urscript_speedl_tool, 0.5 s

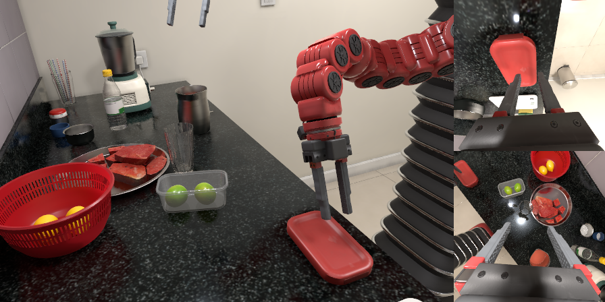R -110 81 948, -20 90 -38, -93 -6 35, 80. L 181 396 538, 12 91 -39, 94 3 35, 36. Camera 462, -3 44 90, 100 6 0

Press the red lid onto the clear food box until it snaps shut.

speedl(in_tool([0.000, 0.000, 0.001, 0.00, 0.00, 0.00]), a=5) # right
rq_move(0) # right
speedl(in_tool([-0.005, 0.015, 0.028, -0.03, -0.02, 0.01]), a=5) # left
rq_move(163) # left
